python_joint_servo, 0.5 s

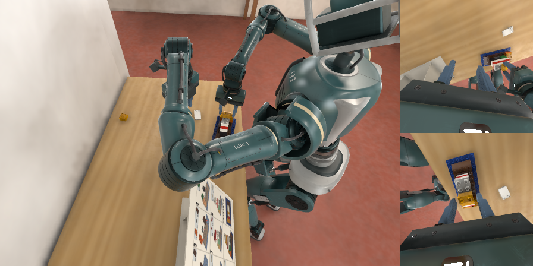R joints 100 0 -100 105 97 -77 -12, 307 84 142, 1 1 -100, 90 44 1, 46. L joints 136 68 -114 118 114 -99 48, 357 298 303, 0 -1 -100, -1 -100 1, 50. Torso joints 326. Base. Camera 1 650 815, 38 -48 -79, -77 -64 2
right.servo_j([1.749, -0.008, -1.751, 1.835, 1.685, -1.349, -0.215])
right.gripper.move(0.046)
left.servo_j([2.380, 1.187, -1.984, 2.062, 1.992, -1.730, 0.841])
left.gripper.move(0.050)
torso.move(0.326)
base.move(0.000, 0.000, 0.000)

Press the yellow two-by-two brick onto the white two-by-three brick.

right.servo_j([1.759, -0.005, -1.736, 1.836, 1.697, -1.360, -0.217])
right.gripper.move(0.052)
